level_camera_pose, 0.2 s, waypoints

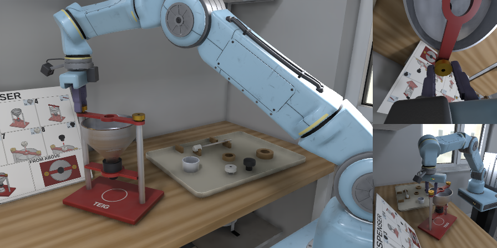R -265 188 765, 0 100 0, -1 0 -100, 28. Base. Camera 441, 0 30 95, 100 -1 0
R434547441500600500499500400028 B500500500

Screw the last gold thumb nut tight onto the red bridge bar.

R435547441500600500455500411000
